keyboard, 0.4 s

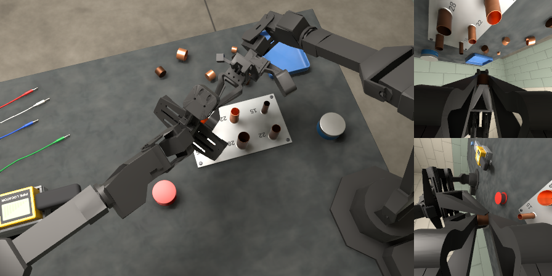R 17 694 335, -59 33 -74, 10 94 33, 13. L 10 691 329, 47 53 71, -78 -13 61, 16. Camera 859, 0 93 36, 100 0 0

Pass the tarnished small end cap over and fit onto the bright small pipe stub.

R> z15 L> r4 s1 x10
